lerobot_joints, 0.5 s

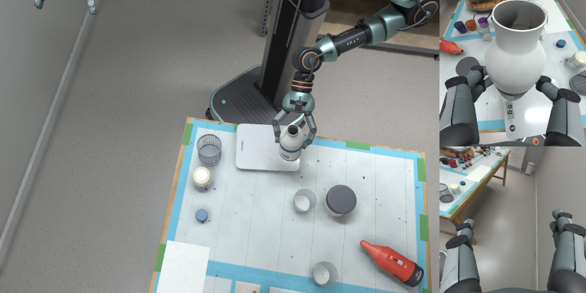R joints 19 29 85 80 -66 16, 635 -263 1141, 57 68 -46, 82 -52 24, 126, tips 0 -75 146, 12 74 147, -12 74 147. L joints -46 24 128 -36 -61 159, 306 432 998, 55 57 -62, 63 -76 -14, 60, tips 0 40 145, 12 -36 146, -12 -37 147. Torso joints 903. Camera 720 637 1979, -22 -30 -93, -81 58 0
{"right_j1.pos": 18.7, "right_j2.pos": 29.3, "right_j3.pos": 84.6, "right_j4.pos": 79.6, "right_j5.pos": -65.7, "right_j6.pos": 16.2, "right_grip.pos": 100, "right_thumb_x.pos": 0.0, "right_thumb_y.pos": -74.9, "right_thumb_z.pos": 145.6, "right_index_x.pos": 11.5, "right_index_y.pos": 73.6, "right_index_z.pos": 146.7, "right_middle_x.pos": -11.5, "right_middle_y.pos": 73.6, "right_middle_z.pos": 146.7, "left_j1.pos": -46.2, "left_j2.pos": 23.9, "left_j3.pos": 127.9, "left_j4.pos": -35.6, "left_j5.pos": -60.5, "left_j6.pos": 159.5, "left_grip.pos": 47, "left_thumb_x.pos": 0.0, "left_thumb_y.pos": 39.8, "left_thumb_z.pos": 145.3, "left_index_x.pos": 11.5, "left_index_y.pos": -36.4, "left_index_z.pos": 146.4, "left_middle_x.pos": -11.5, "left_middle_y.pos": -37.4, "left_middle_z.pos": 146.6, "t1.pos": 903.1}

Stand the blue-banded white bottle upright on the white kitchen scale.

{"right_j1.pos": 18.8, "right_j2.pos": 29.2, "right_j3.pos": 84.5, "right_j4.pos": 79.5, "right_j5.pos": -65.7, "right_j6.pos": 16.1, "right_grip.pos": 100, "right_thumb_x.pos": 0.0, "right_thumb_y.pos": -74.9, "right_thumb_z.pos": 145.6, "right_index_x.pos": 11.5, "right_index_y.pos": 73.6, "right_index_z.pos": 146.8, "right_middle_x.pos": -11.5, "right_middle_y.pos": 73.6, "right_middle_z.pos": 146.8, "left_j1.pos": -44.5, "left_j2.pos": 7.4, "left_j3.pos": 116.4, "left_j4.pos": -49.1, "left_j5.pos": -33.3, "left_j6.pos": 159.3, "left_grip.pos": 35, "left_thumb_x.pos": 0.0, "left_thumb_y.pos": 14.2, "left_thumb_z.pos": 139.6, "left_index_x.pos": 11.5, "left_index_y.pos": -15.8, "left_index_z.pos": 142.3, "left_middle_x.pos": -11.5, "left_middle_y.pos": -18.8, "left_middle_z.pos": 142.9, "t1.pos": 903.2}
